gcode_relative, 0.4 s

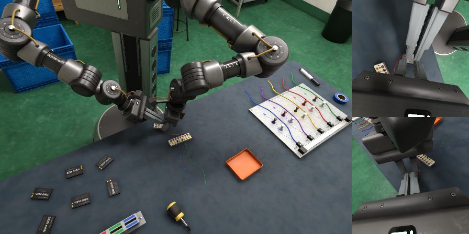R 334 308 831, -22 79 -57, 96 27 0, 4. L 325 334 797, 7 -25 -97, -97 -26 0, 19. Camera 845 503 1502, -63 -15 -76, -32 94 8

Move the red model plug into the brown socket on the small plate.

T1 G91 G1 X-4.4 Y-8.4 Z-9.7 A0.0 B0.0 C0.0 S0.0
T2 G91 G1 X0.0 Y0.0 Z0.0 A0.0 B0.0 C0.0 S0.2
